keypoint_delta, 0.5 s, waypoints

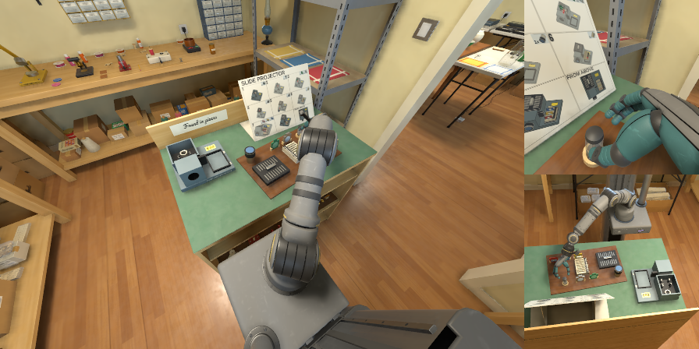R 216 561 753, -45 78 43, 69 0 72, 44, tips 13 11 105, 20 67 105, 5 68 105. Base. Camera 641, 0 79 62, 100 0 0

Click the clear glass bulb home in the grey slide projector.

R491517510496501496503501503t500500500i500501500m500499500
